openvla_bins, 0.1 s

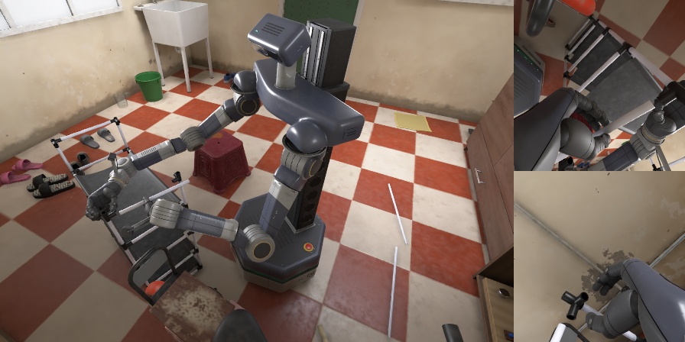R -511 140 856, 56 59 -58, -83 36 -43, 34, tips 15 22 124, 23 71 125, 6 71 125, -10 40 66, -21 39 60. L -375 107 871, -62 -48 62, -5 -76 -65, 7, tips 15 -34 124, 24 -55 125, 6 -57 125, -10 -43 56, -22 -42 51. Base. Camera 1392, 1 -74 -67

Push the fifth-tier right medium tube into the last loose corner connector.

132 131 125 128 128 128 92 128 128 128 128 128 128 128 128 128 128 128 128 128 128 128 128 128 128 128 128 128 0 128 128 128 128 128 128 128 128 128 128 128 128 128 128 128 128 128 128
